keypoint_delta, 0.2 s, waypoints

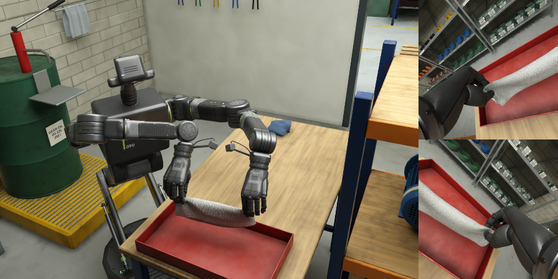R -127 797 1003, 0 100 0, -33 0 -94, 3, tips 14 43 122, 21 62 126, 4 60 126, -12 55 122, -28 56 109. L 88 797 926, 0 100 0, 33 0 94, 0, tips 19 -45 122, 18 -62 127, 3 -54 125, -13 -51 121, -28 -52 109. Base. Camera 953, -2 50 87, 100 5 0

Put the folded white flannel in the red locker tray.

R499500500499499496502499504t505521490i499482493m500492496r500500500l500500500 L499500500500500500500500500t500476488i502523491m502506497r500499500l500499500 B526499420
